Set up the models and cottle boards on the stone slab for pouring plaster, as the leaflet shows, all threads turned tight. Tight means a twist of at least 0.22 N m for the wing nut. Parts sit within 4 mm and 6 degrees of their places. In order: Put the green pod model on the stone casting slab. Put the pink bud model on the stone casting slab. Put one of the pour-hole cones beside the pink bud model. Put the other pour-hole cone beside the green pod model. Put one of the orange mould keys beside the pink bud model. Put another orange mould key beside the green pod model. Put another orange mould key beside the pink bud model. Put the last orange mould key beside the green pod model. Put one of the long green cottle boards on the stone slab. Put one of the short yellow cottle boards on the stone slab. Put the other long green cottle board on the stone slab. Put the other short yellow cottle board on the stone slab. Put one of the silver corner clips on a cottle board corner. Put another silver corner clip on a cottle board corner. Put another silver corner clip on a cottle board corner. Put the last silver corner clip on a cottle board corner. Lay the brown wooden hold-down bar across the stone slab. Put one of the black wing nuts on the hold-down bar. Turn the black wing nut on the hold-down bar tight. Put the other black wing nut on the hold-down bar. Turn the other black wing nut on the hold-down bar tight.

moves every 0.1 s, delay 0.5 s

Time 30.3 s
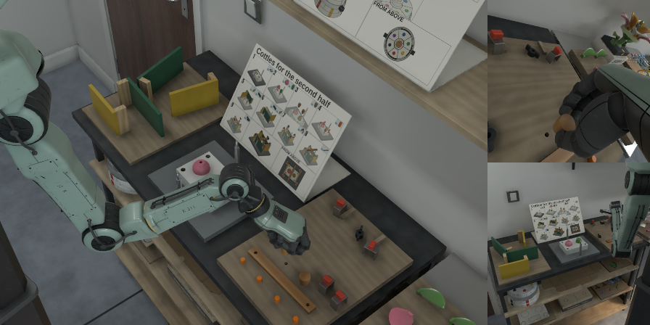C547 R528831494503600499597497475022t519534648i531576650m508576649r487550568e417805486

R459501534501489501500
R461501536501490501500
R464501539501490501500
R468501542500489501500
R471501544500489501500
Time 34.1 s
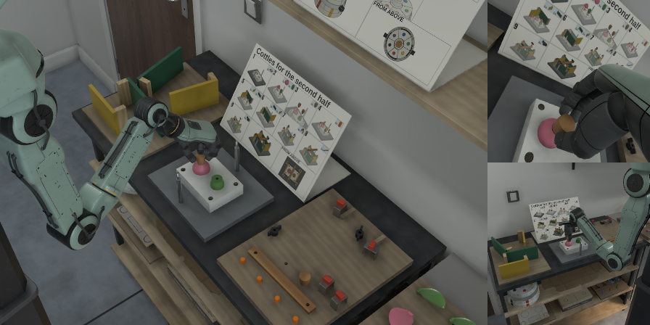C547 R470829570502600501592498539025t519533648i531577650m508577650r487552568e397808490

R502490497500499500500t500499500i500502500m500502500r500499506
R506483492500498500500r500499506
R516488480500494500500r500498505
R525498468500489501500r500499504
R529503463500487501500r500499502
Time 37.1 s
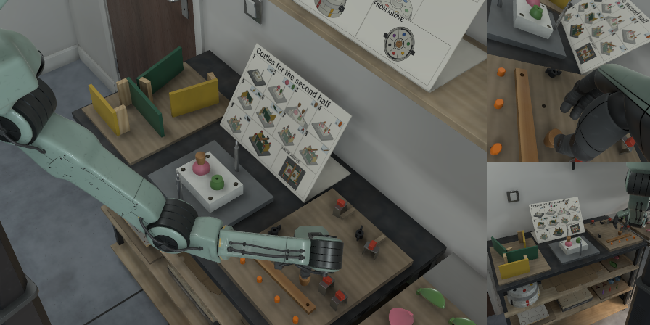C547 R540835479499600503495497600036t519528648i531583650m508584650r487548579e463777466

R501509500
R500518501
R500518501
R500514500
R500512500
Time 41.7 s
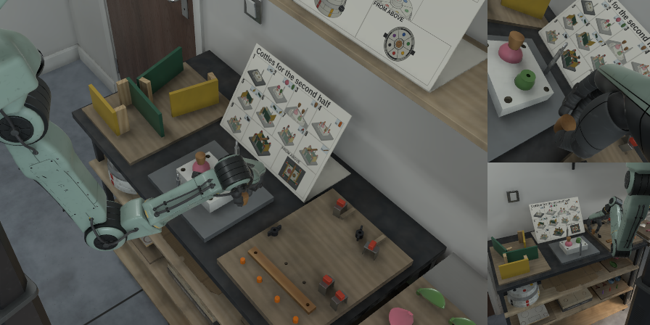C547 R499826532501600501533499594021t520534648i531575650m508575650r487552567e417805487

R492507510
R497504504
R500501501500500500500
hold
hold
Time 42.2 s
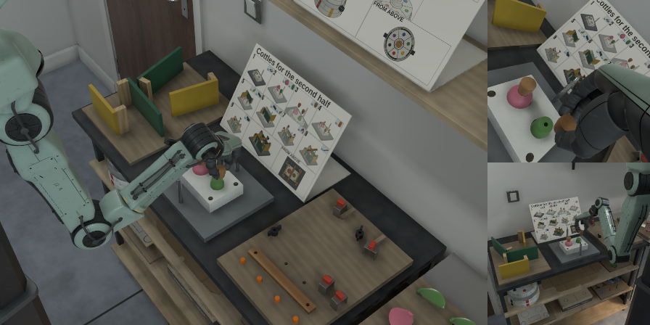C547 R484822551501600501545498589021t520534648i531575650m508575650r487552567e407807489

R500504499
R500508499
R500509500
R500509500
R499508500
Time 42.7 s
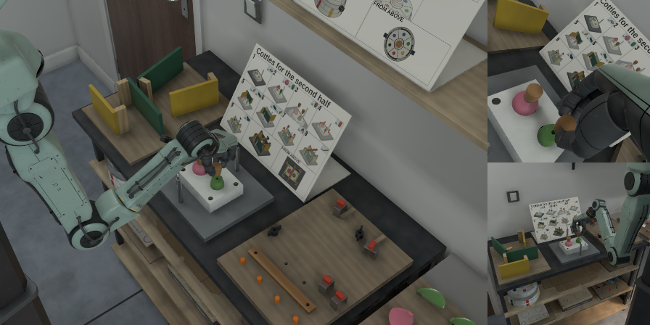C547 R482824554500600502546498589021t520534648i531575650m508575650r487552567e405808489

R499506500
R500504500
R500501500
hold
hold
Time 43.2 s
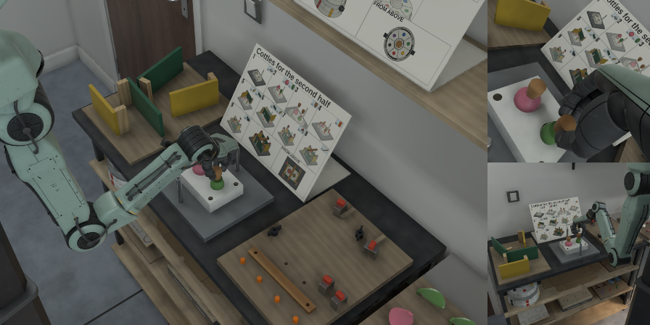C547 R482828554500600502546498589021t520534648i531575650m508575650r487552567e403808488

Rt500507499i499496499m500496499
Rt500502500i500499500m500499500
Rt500499500i500501500m500501500
hold
Ri500501500m500501500
Rt500499500i500501500m500501500
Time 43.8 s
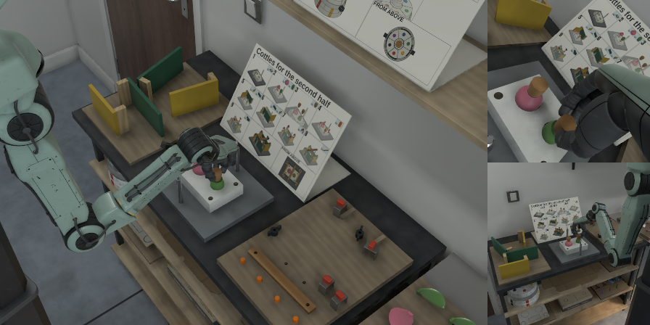C547 R482829554500600502546498589021t520534648i531575650m508575650r487552567e402808488

Rt500497500i500503500m500503500
Rt500495500i500507500m500506500r500498503
Rt500496500r500499506
Rt500499500i500503500r500499506
Rt500501500r500499507
R500495500r500499506
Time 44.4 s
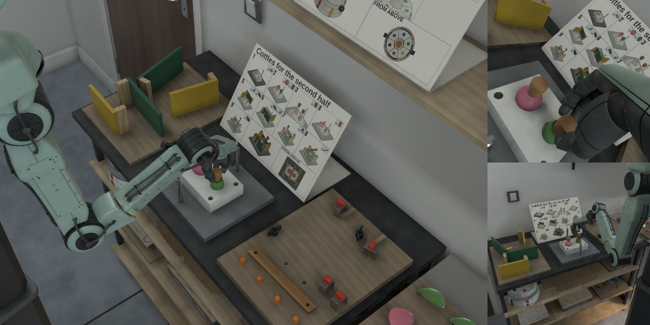C547 R482829554500600502546498589026t519532649i531577650m508577650r487552567e402808488

R500490500r500498505
R500488500
R500488500
R500492500
hold
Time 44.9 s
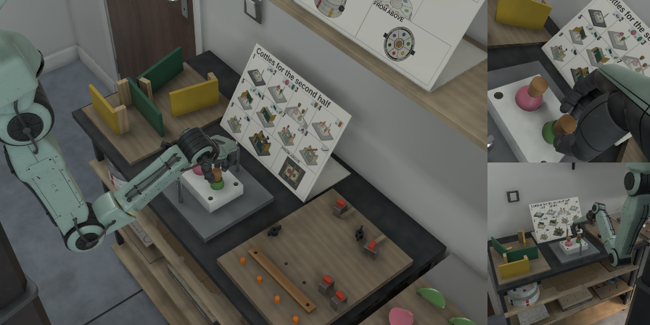C547 R482829554500600502546498589035t519529649i531582650m508583650r487550576e402808488

hold
Ri499501500
Rt500496501i499507501m500495497
Rt500483503i496520503m499480483
Rt500470502i494532501m499472463
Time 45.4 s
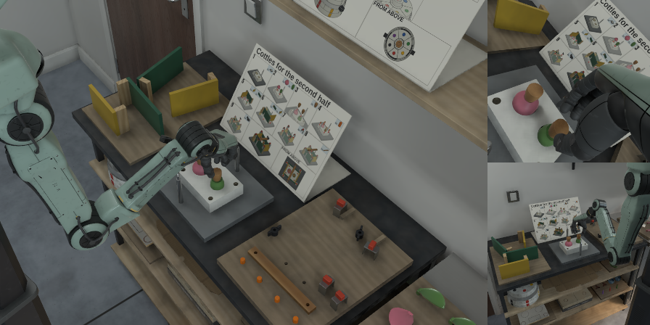C547 R482824554501600502546498589034t519529649i531582650m508583650r487548579e405808489

Rt501466498i494530498m500477451
Rt500474496i493522495m501490460
Ri494511496m501497481
Rm501499493
Rm500500496
Ri500501500
R504501493500502500500t500502501i500491502
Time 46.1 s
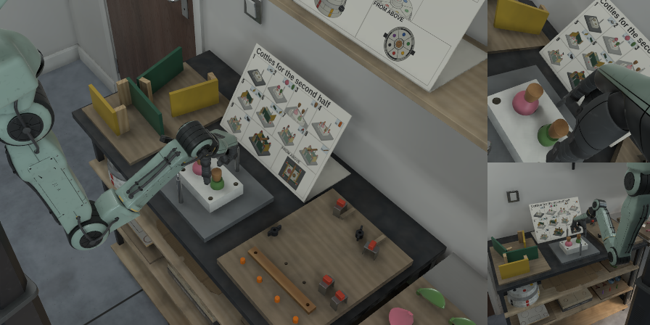C547 R482824554500600502546498589063t519501651i525614652m507554613r487548579e405808489

R513503475501506500500t500506501i500487502
R519504460501509500500t500509501i500485501
R521505455500512499500t500511501i500488500
R522505454500514499500t500509500i500489500
R522505455500515500500t500506499i500490500
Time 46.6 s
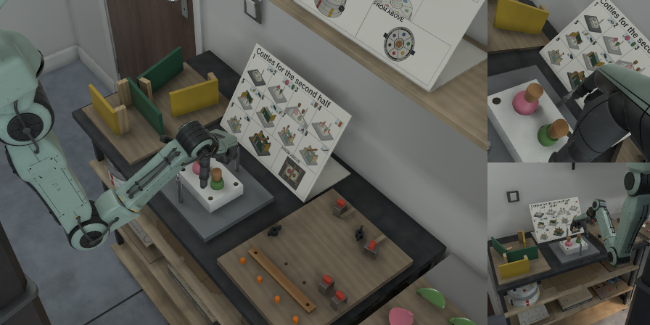C547 R482824554501600502546498589082t519487648i519625648m508552590r487548579e405808489

R523506456499516500500t500504498i500489500
R523506455499516499500t500507500i500489500
R522506455499517499500t500509500i500489500
R522505455499517499500t500511500i500489500
R521505456500517499500t500511500i500489500
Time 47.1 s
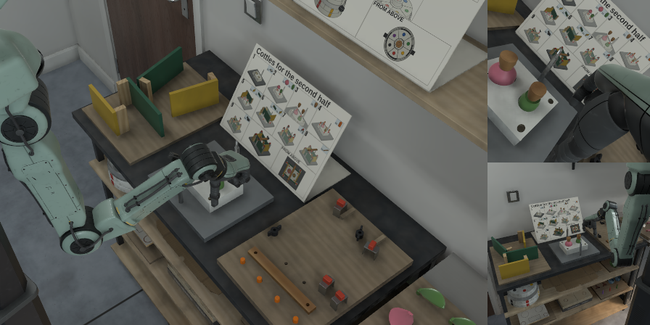C547 R492826534501600503561496579059t519500650i520605650m507553590r487548579e402808485

R522505456500517499500t500511500i501489500
R522505456499518499500t500511500i500495500
R522505456499518499500t500511500i500495500
R522505455499517499500t500511500i500498500
R522505455499517499500t500511500
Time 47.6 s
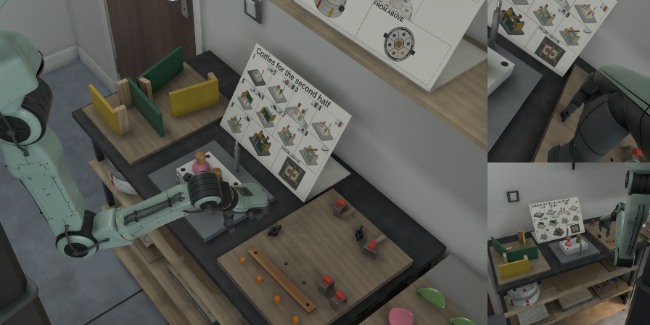C547 R506829507503600503584496554038t519512649i520587650m508552590r487548579e403808482

R523505455499517499500t501502499i501496499m500500499
R523505456499516499500t501500500i500499500m501500500
R523505456499515499500t500502500
R522505456498514499500t500502500i500499500
R520506460498512499500t499500500i500501500m499500500
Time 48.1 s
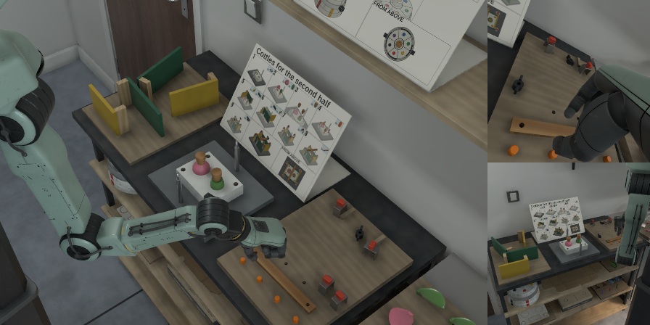C547 R517832484504600503596495526019t519527649i520578650m508552590r487548579e407807480

R515509470499509499500t500502500m499500500
R510510481499506499500
R504506492499503499500
R501501498
hold
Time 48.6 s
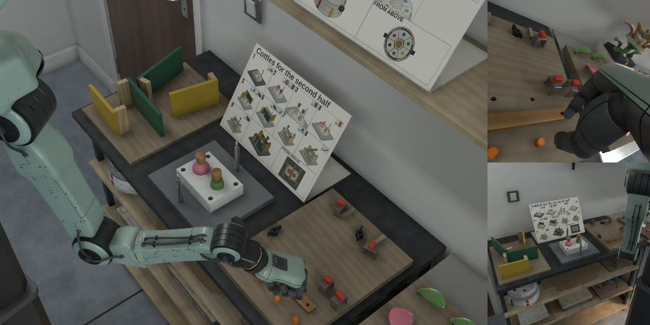C547 R530835457506600500600494495012t520533649i521576650m509552589r487548579e418805475

hold
R500509501
R500517501
R500518500
R500514500
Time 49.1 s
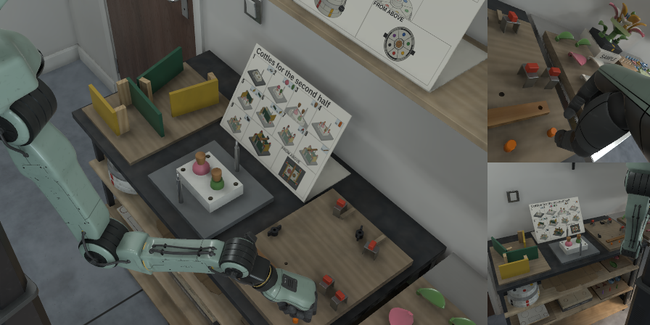C547 R534839450507600500599493488011t520535649i521577650m508552589r487548579e420804474

R499512500
R499509501
R500505500
R500502500
hold
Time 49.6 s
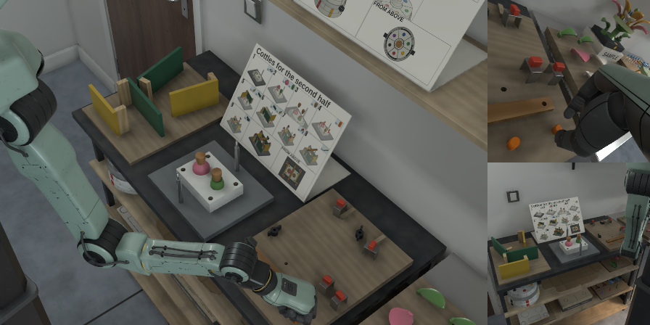C547 R534844450507600499599493488011t520535649i521577650m508552589r487548579e419805474

Rt500501500i500498500
Rt499504500i500495500
hold
Rt499505500i500495500
Rt500505500i500495500
Ri500495500
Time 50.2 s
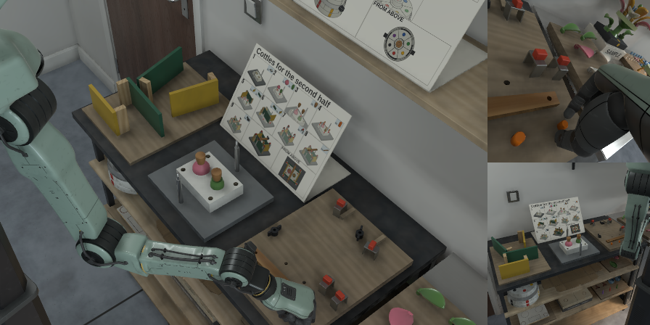C547 R534848450507600499599493488010t520535649i521577650m508552589r487548579e418805474

Rt500502500i500499500
Rt501503499i501496499
Rt501507497i501492497m500500496r500500497
Rt501508497r500500496
Rt500509498i501491498m500500496
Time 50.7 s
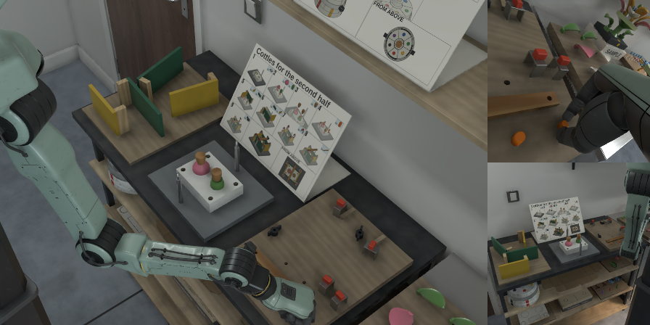C547 R534848450507600499599493488002t519540649i521571651m508552589r487548579e418805474

Ri501492498m500500496r500500497
Rt501508498r500500497
Rm500500496r500500497
Rm500500496r500501497
R500499500r500501497
R500493500m500500497r500501497
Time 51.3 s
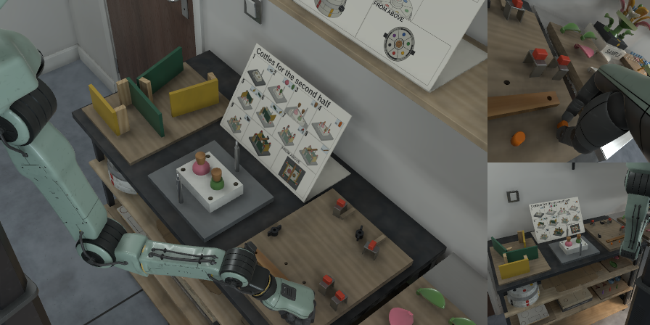C547 R534848450507600499599493488001t519541648i521569650m508552586r487548576e418805474

R500486500m500500497r500501497
R500476500500499500500
R499466502500498500500m500501498r500501498
R498460510500497500500
R496458520500496500500m500501499r499502499
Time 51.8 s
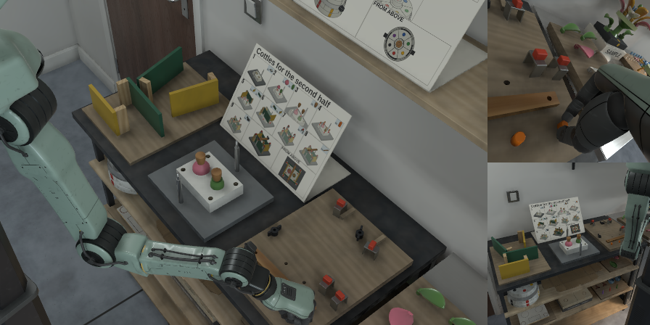C547 R534848450507600499599493488001t519541649i521569651m508553580r487549571e418805474

R493465532500496501500
R491475543500496501500
R490485549500495500500
R489491550501495500500
R489495550501495501500
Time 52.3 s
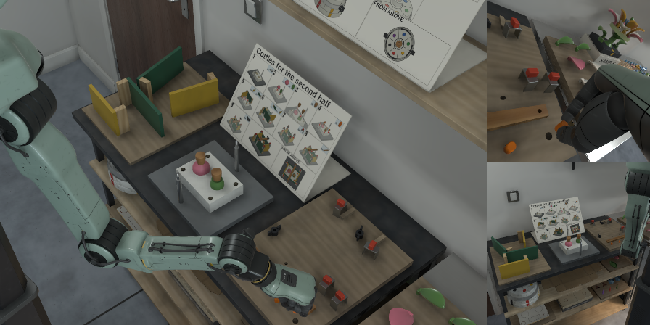C547 R533831453508600499599492491001t519541649i521569651m508554576r487551567e421804474

R489498551501495501500
R489500551500495501500
R489500551500495500500
R487499550501495500500
R485500549501494500500
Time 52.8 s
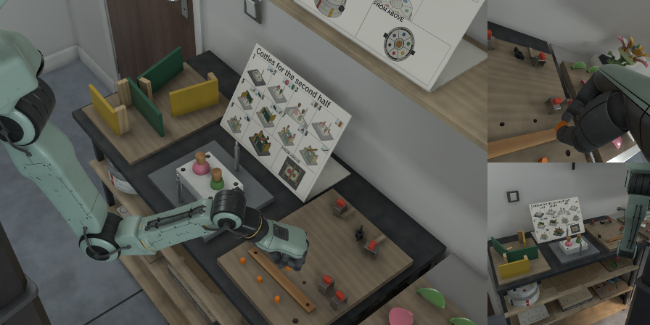C547 R528821475508600500600492499001t519541649i521569651m508554576r486552567e418805479

R483501548501494500500
R480500548501495501500
R478500546501495501500
R477500545501494500500
R475500545501494500500
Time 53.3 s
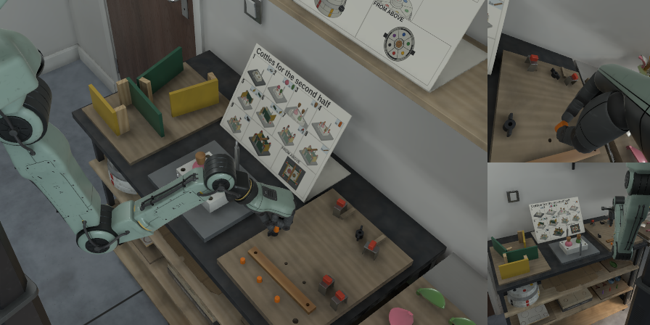C547 R522820503507600500599493508001t519541649i521569651m508554576r486552567e413806485

R473500544500495500500
R472500543500495501500
R471500543501495501500
R471500542501495500500
R471500541501495500500
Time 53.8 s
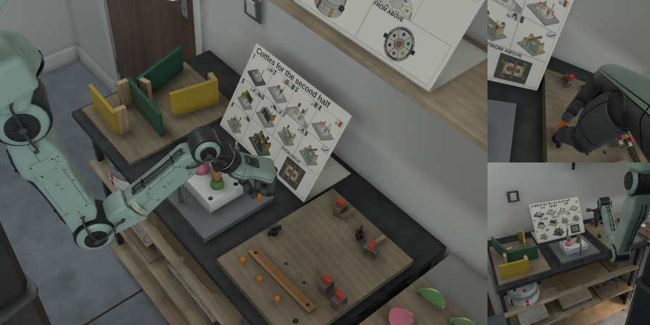C547 R510820530507600501598493518001t519541649i521569651m508554576r486552567e408807489

R470500541501495501500
R470501542500495501500
R471505542500495501500
R473510540501495501500
R478520531501496500500
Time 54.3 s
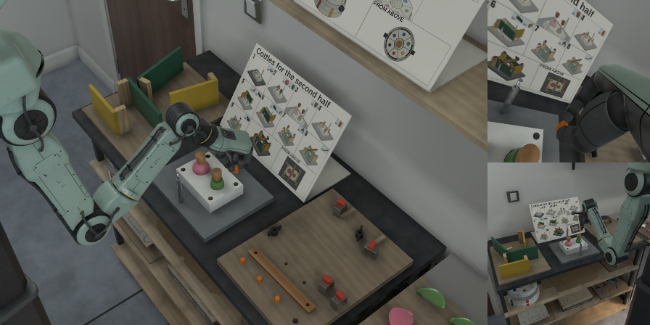C547 R494820554508600502596492527001t519541649i521569651m508554576r486552567e405807493

R485527520501497500500
R493527509
R498522502501499501500
R500512500
hold
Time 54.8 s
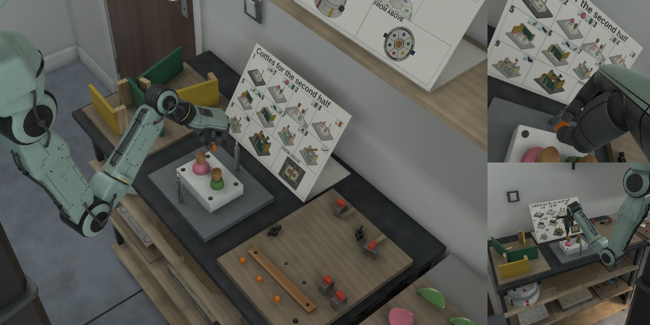C547 R478822577507600502593493536001t519541649i521569651m508554576r486552567e403807498

hold
hold
R501503499
R502505498
R501506498
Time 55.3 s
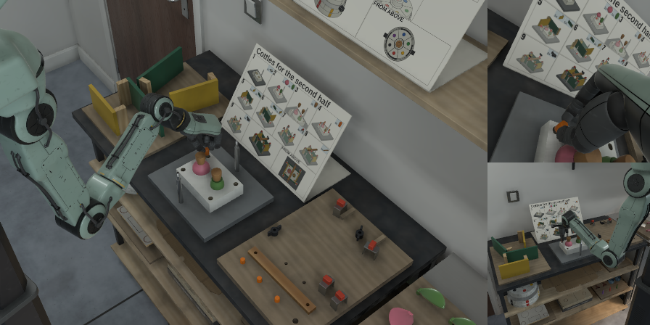C547 R474834583506600503592493539001t519541649i521569651m508554576r486552567e401807496

R500507500
R500507500
R500506500
hold
hold
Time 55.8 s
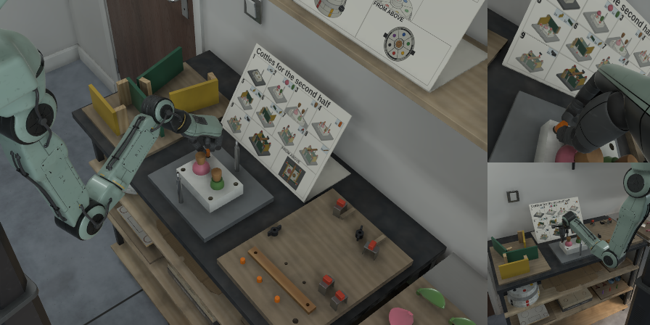C547 R474836582506600503592493539001t519541649i521569651m508554576r486552567e400807496

hold
Rt501504499i501496499
Rt500501500i500499500
Rt500499500i500501500
hold
